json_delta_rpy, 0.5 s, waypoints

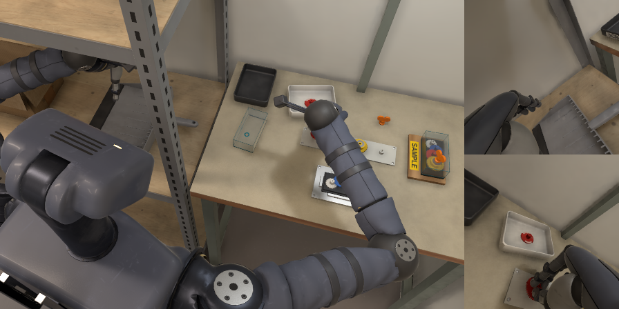R 612 -214 44, 0 0 -100, 100 -2 0, 0, tips 14 39 124, 24 51 126, 6 55 125, -10 40 63, -21 39 57. L 498 300 100, 0 0 -100, -98 -18 0, 96, tips 15 12 123, 21 -106 124, 4 -106 125, -12 -107 122, -28 -104 102. Camera -77 -306 982, 47 24 -85, 44 -90 0

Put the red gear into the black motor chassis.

{"right": {"position": {"x": -54.1, "y": -59.9, "z": 32.0}, "rotation": {"roll": 0.0, "pitch": 0.0, "yaw": 0.2}, "thumb": {"thumb_x": 0.6, "thumb_y": 4.3, "thumb_z": -1.2}, "index": {"index_x": -0.8, "index_y": -2.3, "index_z": -0.8}, "middle": {"middle_x": -0.1, "middle_y": -2.7, "middle_z": -0.4}, "ring": {"ring_x": 0.0, "ring_y": 1.0, "ring_z": -1.6}, "little": {"little_x": 0.0, "little_y": 1.0, "little_z": -1.8}}, "left": {"position": {"x": -0.2, "y": -0.1, "z": 0.2}, "rotation": {"roll": 0.0, "pitch": 0.0, "yaw": 0.1}}}
